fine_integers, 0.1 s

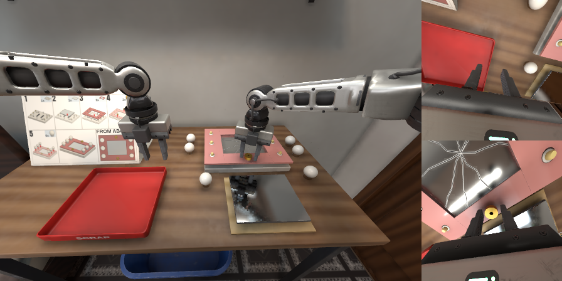R 520 -90 838, 0 0 -100, -27 -96 0, 38. L 420 200 902, 0 0 -100, 13 -99 0, 42. Base. Head 6 36. Camera 127 9 1176, 81 8 -58, 10 -100 0
51979,-8951,83848,-31116,4216,-7,3828,42006,19984,90160,31337,2066,21,4227,0,0,0,1000,6196

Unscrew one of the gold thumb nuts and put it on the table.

51978,-8950,83948,-29224,11491,-12,3828,42009,19980,90159,31339,2059,11,4227,0,2,-1,1000,6190
